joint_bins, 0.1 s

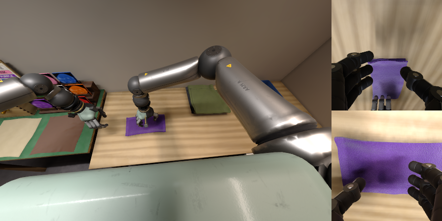R joints 88 -4 -111 87 -69 -1 82, 448 79 848, 1 0 -100, -15 99 0, 67, tips 0 -43 145, 23 42 146, 0 42 146, -23 41 146. L joints 94 72 -109 114 -65 4 -50, 443 330 907, 3 -24 -97, 100 -1 4, 43, tips 0 31 145, 23 -29 147, 0 -30 146, -23 -29 146. Torso joints 767. Base. Head -5 58. Camera 124 -3 1479, 53 -5 -85, -9 -100 0

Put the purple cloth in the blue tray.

126 125 125 120 132 130 131 136 128 128 128 128 128 128 128 128 128 128 128 128 128 128 128 128 128 128 128 86 128 128 128 128 128 128 128 128 128 128 128 128 128 128 128 128 128 128
